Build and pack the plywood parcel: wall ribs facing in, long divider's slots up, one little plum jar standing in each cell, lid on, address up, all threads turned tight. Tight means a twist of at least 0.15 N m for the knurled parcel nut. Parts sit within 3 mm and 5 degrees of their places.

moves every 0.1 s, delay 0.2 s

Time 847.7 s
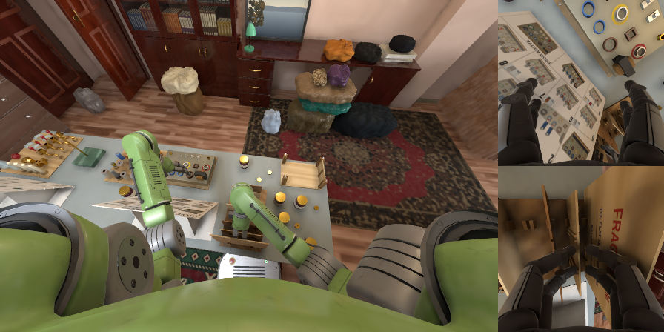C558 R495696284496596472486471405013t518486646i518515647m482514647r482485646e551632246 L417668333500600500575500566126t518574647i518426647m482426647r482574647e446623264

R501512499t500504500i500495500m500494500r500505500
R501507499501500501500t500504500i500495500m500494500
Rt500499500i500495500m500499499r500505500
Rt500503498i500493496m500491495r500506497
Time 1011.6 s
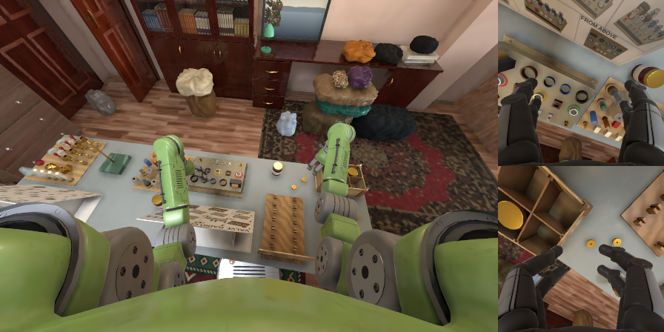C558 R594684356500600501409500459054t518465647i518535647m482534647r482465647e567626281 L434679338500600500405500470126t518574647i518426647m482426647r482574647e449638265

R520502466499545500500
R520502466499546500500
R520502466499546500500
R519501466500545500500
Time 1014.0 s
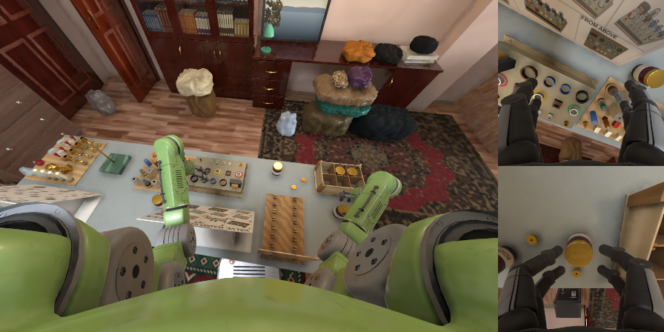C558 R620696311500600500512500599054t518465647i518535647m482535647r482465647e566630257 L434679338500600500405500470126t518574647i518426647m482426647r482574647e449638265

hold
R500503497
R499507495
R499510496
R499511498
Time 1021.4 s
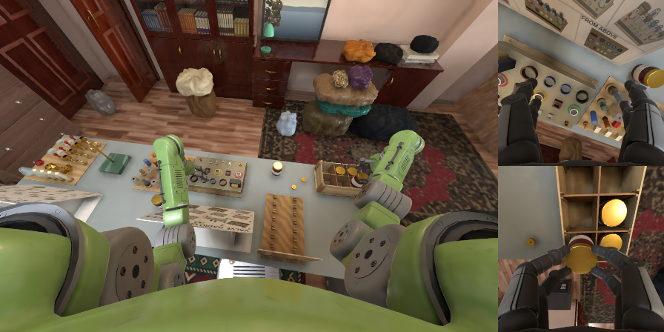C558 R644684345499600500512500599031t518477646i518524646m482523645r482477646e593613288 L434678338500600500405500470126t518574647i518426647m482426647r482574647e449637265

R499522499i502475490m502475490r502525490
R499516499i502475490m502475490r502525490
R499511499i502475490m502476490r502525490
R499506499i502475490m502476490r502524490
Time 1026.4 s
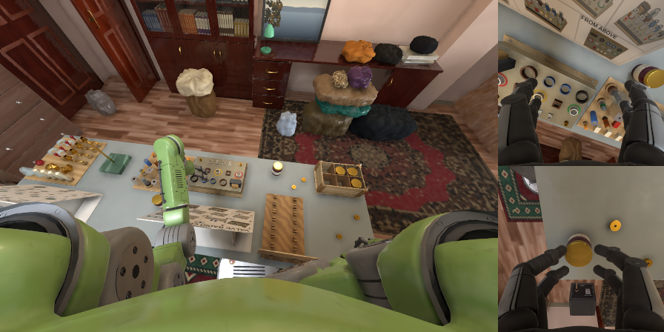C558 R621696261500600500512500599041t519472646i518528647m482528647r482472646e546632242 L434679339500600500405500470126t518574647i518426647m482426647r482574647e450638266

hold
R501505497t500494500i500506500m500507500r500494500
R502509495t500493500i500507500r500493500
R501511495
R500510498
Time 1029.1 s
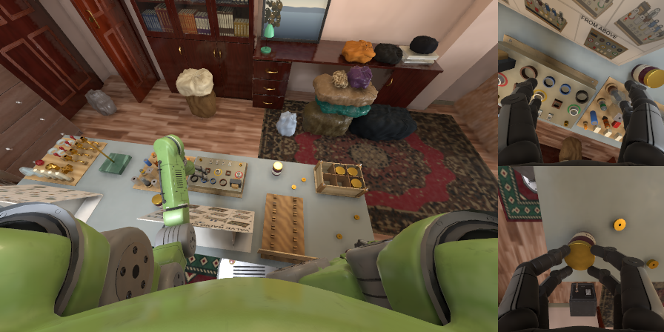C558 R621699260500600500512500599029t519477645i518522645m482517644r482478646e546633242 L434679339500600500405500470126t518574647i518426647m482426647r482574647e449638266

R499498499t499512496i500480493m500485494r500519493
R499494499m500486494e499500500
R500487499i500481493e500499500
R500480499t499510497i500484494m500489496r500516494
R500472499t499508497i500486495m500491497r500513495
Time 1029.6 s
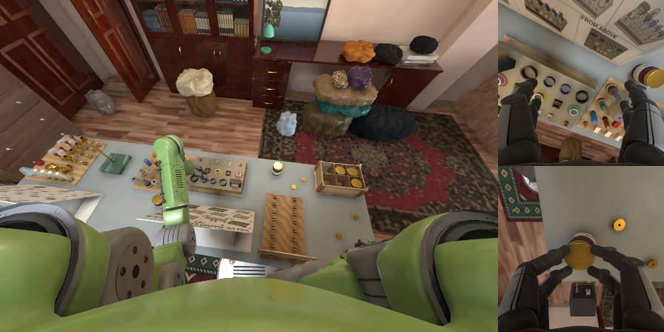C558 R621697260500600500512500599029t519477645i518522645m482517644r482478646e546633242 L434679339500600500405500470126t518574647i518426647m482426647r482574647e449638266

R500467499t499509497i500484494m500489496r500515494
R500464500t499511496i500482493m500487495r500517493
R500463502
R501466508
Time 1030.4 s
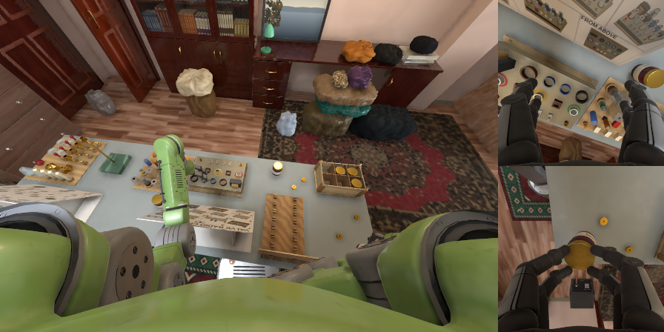C558 R622673264500600500512500599029t519477646i518522645m482517644r482478646e548624243 L434679339500600500405500470126t518574647i518426647m482426647r482574647e450638266

R504499554
R504500556
R504500557e526497523
R504500557e526497527
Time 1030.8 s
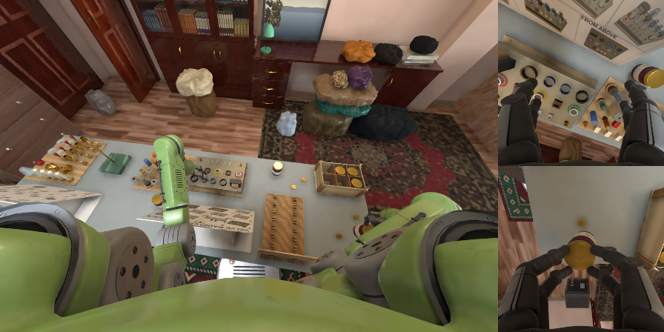C558 R623670286500600499512501599029t519477646i518522645m482517644r482478646e560621248 L434679339500600500405500470126t518574647i518426647m482426647r482574647e449638266

R504500557e525496530
R504499557
R504499556
R504499556
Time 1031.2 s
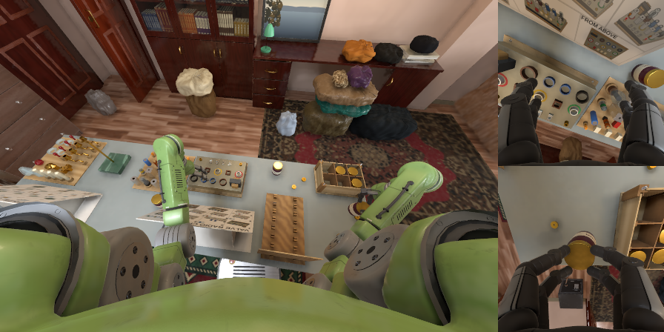C558 R625670310500600499512501599029t519477646i518522645m482517644r482478646e570619260 L434678338500600500405500470126t518574647i518426647m482426647r482574647e449637266

R504500556
R503501553
R503503546
R502505534
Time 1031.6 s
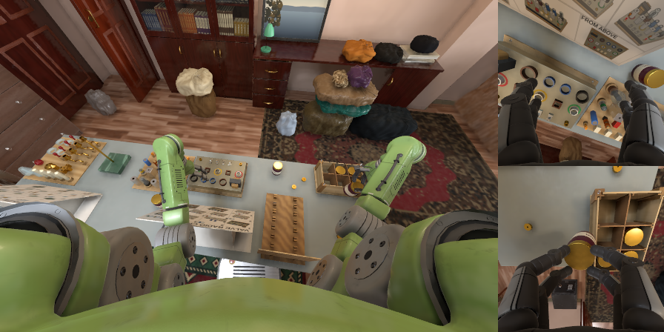C558 R626670330500600499512501599029t519477646i518522645m482517644r482478646e577616272 L434678338500600500405500470126t518574647i518426647m482426647r482574647e449637265

R502507521
R501507509
R500505502
hold
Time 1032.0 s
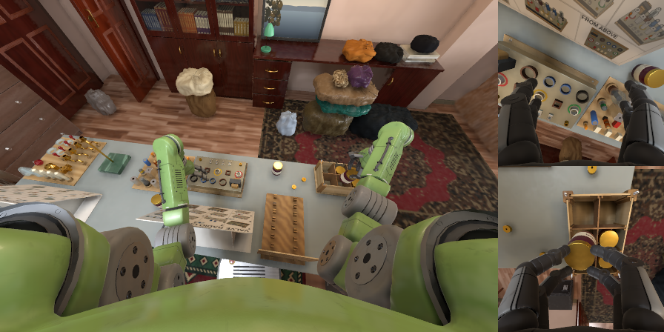C559 R627672346500600499512501599029t519477646i518522645m482517644r482478646e582612283 L434678338500600500405500470126t518574647i518426647m482426647r482574647e449637265

hold
R500500499
hold
hold
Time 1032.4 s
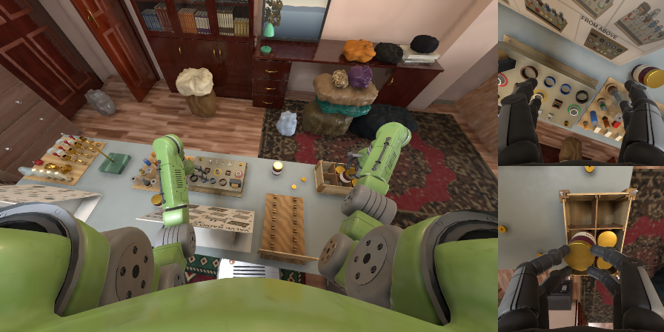C558 R627673347500600500512500599029t519477646i518522645m482517644r482478646e582613284 L434678338500600500405500470126t518574647i518426647m482426647r482574647e449637265

hold
hold
hold
hold
R498499499
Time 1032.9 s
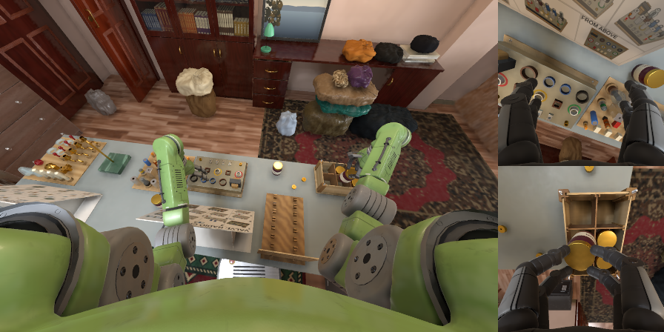C558 R627673346500600500512500599029t519477646i518522645m482517644r482478646e582613284 L434678338500600500405500470126t518574647i518426647m482426647r482574647e449637265

R498498499
hold
hold
hold
R502505498
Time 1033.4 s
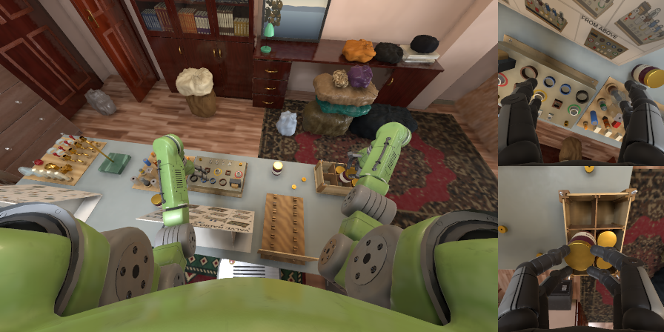C558 R627673346500600500512500599029t519477646i518522645m482517644r482478646e582613283 L434678338500600500405500470126t518574647i518426647m482426647r482574647e449637265

R503511498
R502517498
R501520498
R500524498
R499527499
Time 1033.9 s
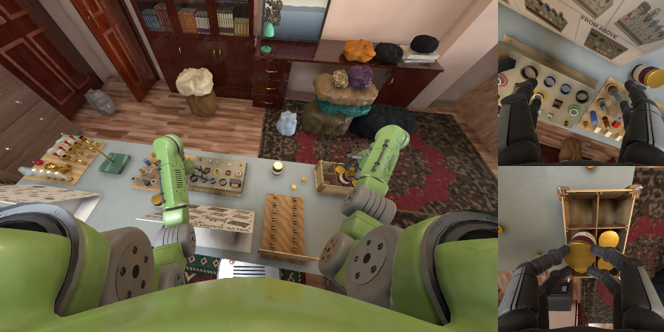C558 R628678346500600500512500599029t519477646i518522645m482517644r482478646e582615284 L434678338500600500405500470126t518574647i518426647m482426647r482574647e449637265

R499528499
R499527499
R499522499
R499517499
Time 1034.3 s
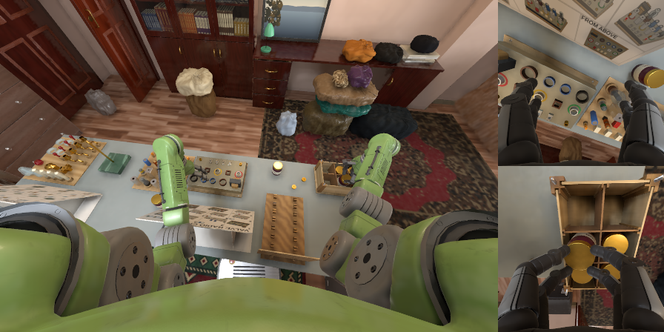C558 R628688346500600500512500599029t519477646i518522645m482517644r482478646e583618284 L434678338500600500405500470126t518574647i518426647m482426647r482574647e449637265

R499510499
R499506499
hold
hold
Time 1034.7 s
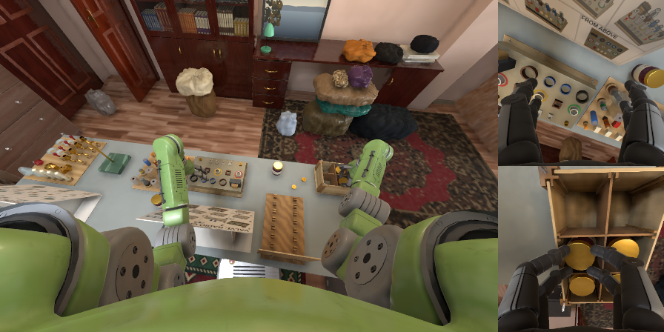C558 R628696346500600500512500599029t519477646i518522645m482517644r482478646e583619285 L434678338500600500405500470126t518574647i518426647m482426647r482574647e449637265

hold
Ri500481493m500487495r500518493
hold
hold
R498501498
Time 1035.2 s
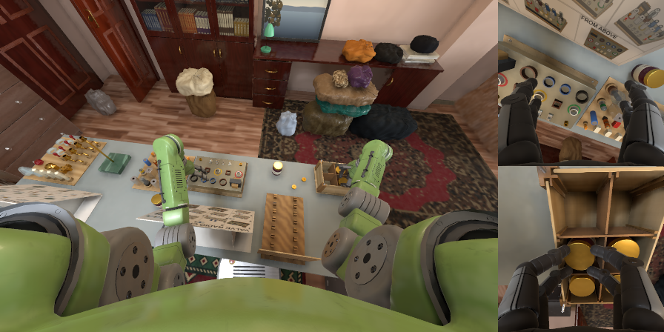C558 R628696346500600500512500599029t519477645i518522645m482517644r482478645e583620285 L434678338500600500405500470126t518574647i518426647m482426647r482574647e449637265

R497500499
hold
hold
hold
R499499498500501500500t499510496i500483494m500488495r500516494
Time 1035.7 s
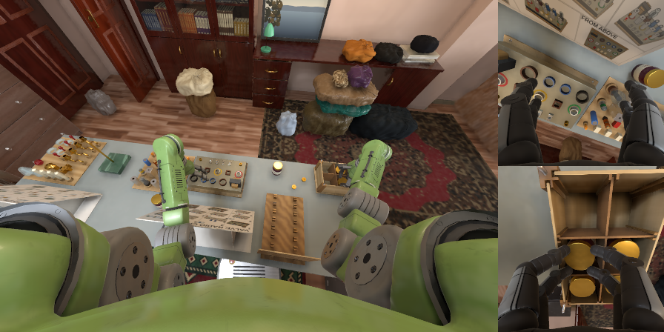C558 R628696346500600500512500599029t519477645i518522645m482517644r482478645e583620285 L434678338500600500405500470126t518574647i518426647m482426647r482574647e449637265

R499499497t499506499i500491498m500496499r500509498
R499500497t499500500i500500501m500505501r500501500
R499502498t499498501i500503501m500508502r500497501
Rm500509502r500496501
R499503498i500502500m500506502r500496501
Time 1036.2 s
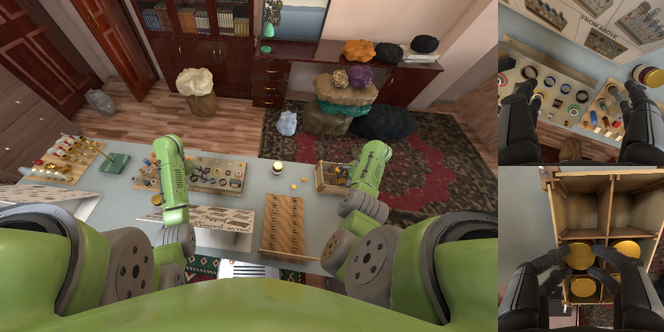C558 R628696346500600500512500599032t518477646i518524647m482520645r482478646e582620284 L434678338500600500405500470126t518574647i518426647m482426647r482574647e449637265

Rm500502501r500495501
hold
Rt500501501m500498500r500499501
Rt500504501m500495500r500503501
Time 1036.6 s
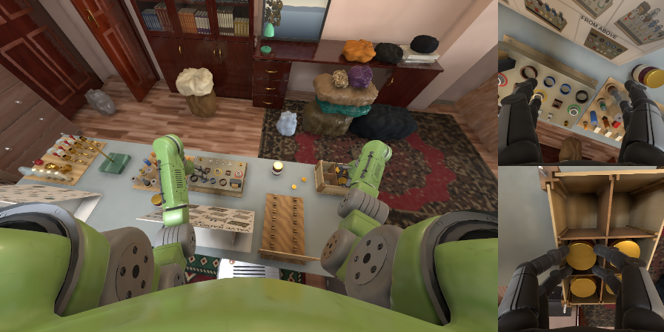C558 R628696346501600500512500599036t518475646i518527647m482526647r482478646e583620284 L434678338500600500405500470126t518574647i518426647m482426647r482574647e449637265

Rt500505500m500495500
Rt500499500m500498500r500504501
Rt500507497i500489497m500491497r500507497
hold
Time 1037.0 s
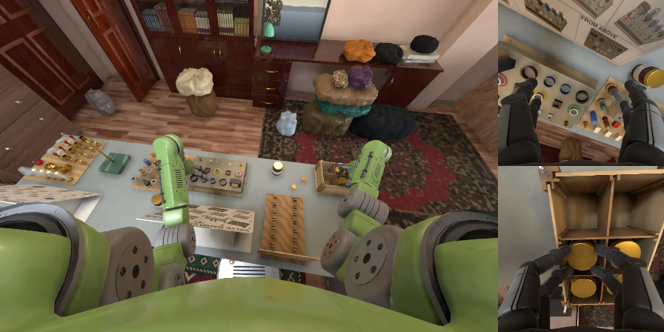C558 R628696346500600500512500599035t518478647i518528647m482523647r482481647e583620284 L434678338500600500405500470126t518574647i518426647m482426647r482574647e449637265

Rt500508498i500489497m500490497r500507497
Rt500507498i500488497m500491497r500509497
Rt500508498i500487497m500490497r500510497
R500502499t500509497i500485496m500489496r500511496
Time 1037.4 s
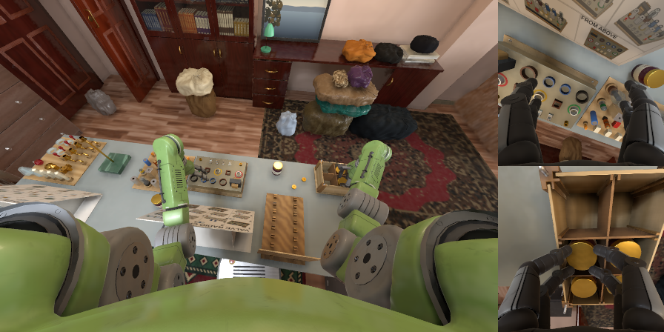C558 R628696346500600500512500599031t519480646i518526646m482520646r482481646e583620284 L434678338500600500405500470126t518574647i518426647m482426647r482574647e449637265

Rt500510497i500484496m500487496r500513496
R500500499t500511496i500483495m500486495r500514495
R499498499t499512496i500482494m500485495r500515494
R499497501t499513496i500480494m500484495r500516494
R498498503t499514495i500479493m500483494r500518493
R499499502t499515495i500479493m500483493r500518493
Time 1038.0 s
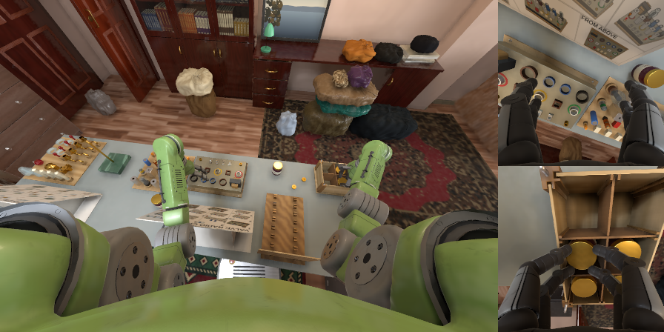C558 R627696346500600500512500599029t519480646i518524646m482518645r482483646e582620284 L434678338500600500405500470126t518574647i518426647m482426647r482574647e449637265

R499501500t499515494i500477492m500482492r500519492
Rt499516493i500476491m500480491r500520491
R499501499t499514495i500479493m500483493r500517493
Rt499513495i500480493m500484493r500516493
hold
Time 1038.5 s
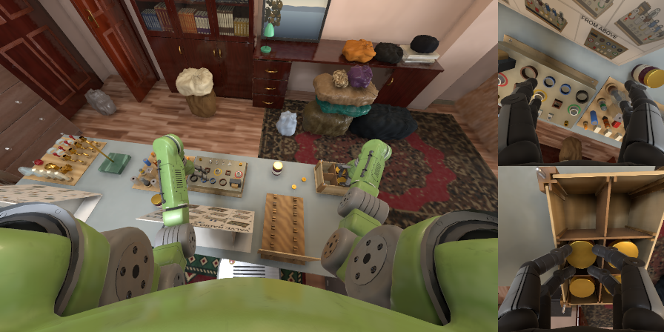C558 R627696347500600500513500599029t519480646i518525646m482518646r482483646e583620285 L434678338500600500405500470126t518574647i518426647m482426647r482574647e449637265

Ri500481494m500485494r500515494
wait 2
R499502500
hold
Ri500480493m500484493r500516493
R499502499t499515494i500477492m500481492r500519492
Rt499517493i500475490m500479490r500521490
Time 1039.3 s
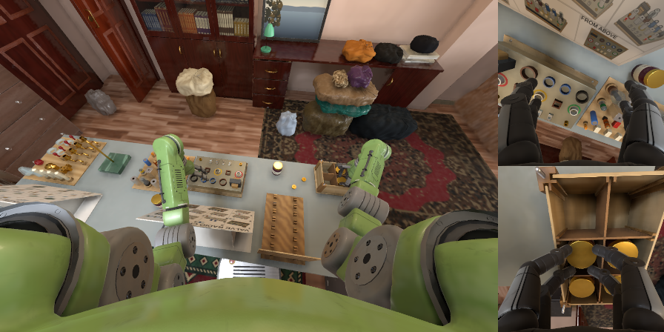C558 R627696347500600500512500599029t519480646i518525647m482518646r482483646e583619285 L434678338500600500405500470126t518574647i518426647m482426647r482574647e449637265

Rt499515494i500476492m500481492r500519492
Rt499508497i500485495m500490496r500510496
Rt499499500i500496499m500502500r500497500
Rt499495500i500501500m500507501r500492501
Rt499495500i500501500m500508501r500491501
Rt499495501m500507501
Rm500503500r500497500
Rt500499500
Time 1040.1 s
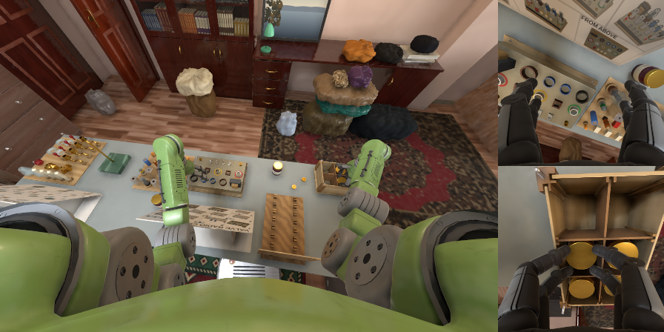C558 R627696347500600500512500599033t518476646i518525646m482523646r482477646e583620285 L434678338500600500405500470126t518574647i518426647m482426647r482574647e449637265

R500500499t501501500m500499500
R500498499
R500494499t500501500r500498501
R499487499r500499501
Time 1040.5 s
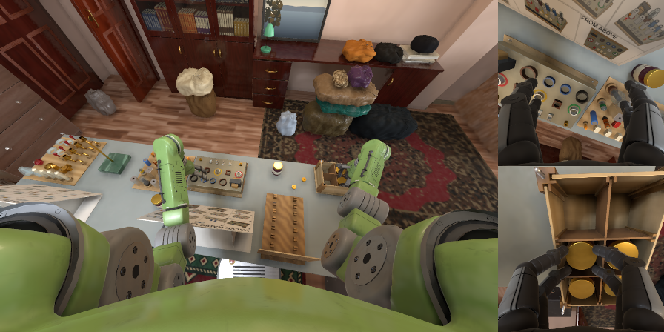C558 R627696347500600500512500599035t518474647i518525646m482525647r482476646e583619285 L434678338500600500405500470126t518574647i518426647m482426647r482574647e449637265

R499482499
R500482499r500501500
R500487499
R500493500
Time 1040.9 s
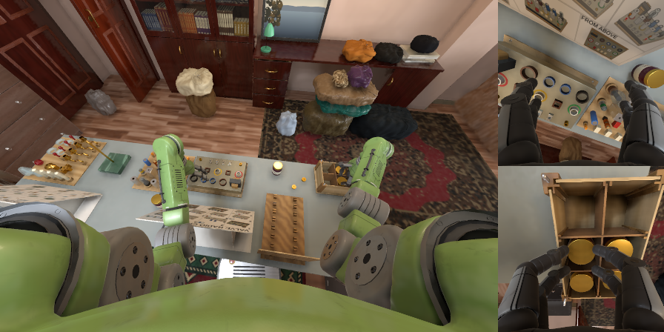C558 R627690347500600500512500599035t518475647i518525646m482525647r482474647e582618284 L434678338500600500405500470126t518574647i518426647m482426647r482574647e449637265

R499499499
hold
hold
hold
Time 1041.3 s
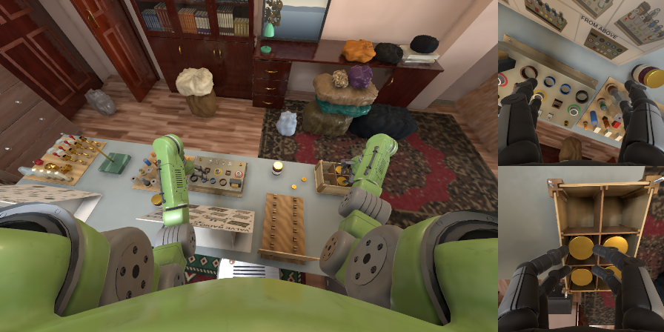C558 R627688347500600500512500599034t518475647i518525646m482525647r482475647e582617284 L434678338500600500405500470126t518574647i518426647m482426647r482574647e449637265

R498505500
R497510500
R497510500
R498508500
R499511500
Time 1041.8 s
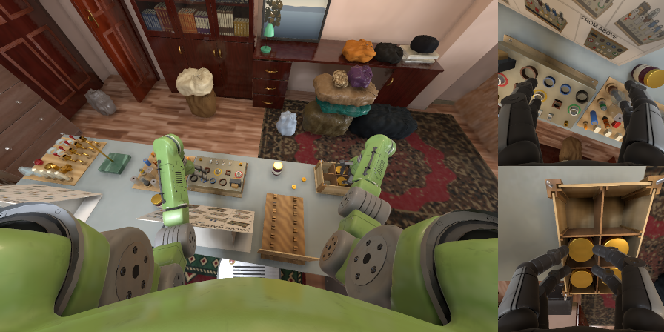C558 R627690347500600500513500599034t518475647i518525646m482525647r482475647e582618285 L434678338500600500405500470126t518574647i518426647m482426647r482574647e449637265

R499516499
R499514499
R499508499
R500503499
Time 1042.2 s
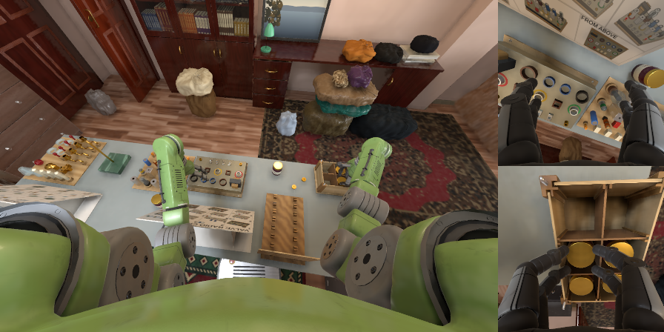C558 R626695347500600500512500599034t518475647i518525646m482525647r482475647e582619285 L434678338500600500405500470126t518574647i518426647m482426647r482574647e449637265

hold
hold
Rr500499500
Rt500503500i500498500m500497500r500503500
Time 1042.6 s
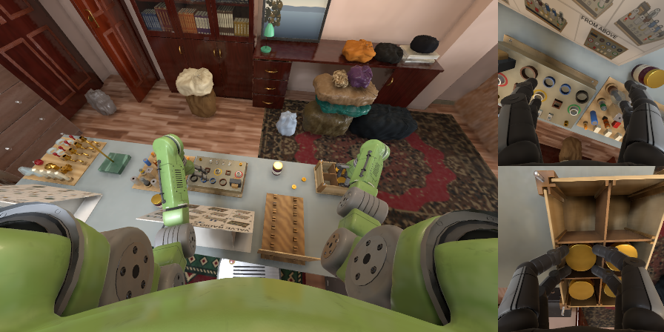C558 R627696347500600500512500599034t518475647i518525646m482524647r482476647e582620285 L434678338500600500405500470126t518574647i518426647m482426647r482574647e449637265

Rt500505500i500496500m500495500r500505500
Rt500505500
Rt500504498i500495498m500494498r500506498
Rt500506498i500492498m500491497r500508497
Rt500508498i500490498m500489497r500511497
Rt500507498i500489497m500488496r500513496
